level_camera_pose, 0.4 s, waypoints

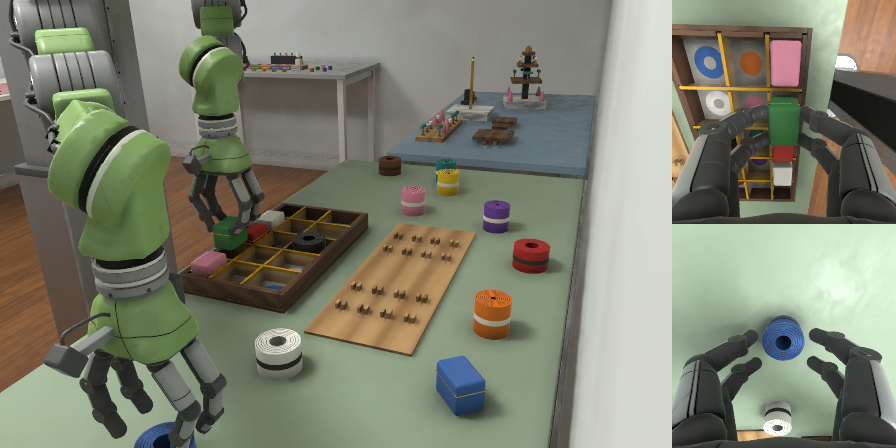R -182 377 437, 0 100 0, -91 0 41, 56, tips 19 -36 146, 18 36 147, -18 36 146, -18 -36 146. L -192 354 894, 0 100 0, -91 0 41, 30, tips 18 23 146, 18 -24 146, -18 -23 146, -18 23 146. Base. Camera 439, -1 38 93, 100 3 0
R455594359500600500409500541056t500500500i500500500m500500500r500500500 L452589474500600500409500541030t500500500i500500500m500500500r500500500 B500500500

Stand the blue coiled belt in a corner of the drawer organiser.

R455599359500600500409500540054t500501500i500499500m500499500r500501500 L452597474500600500408500540016t500487496i500520493m500519493r500481494
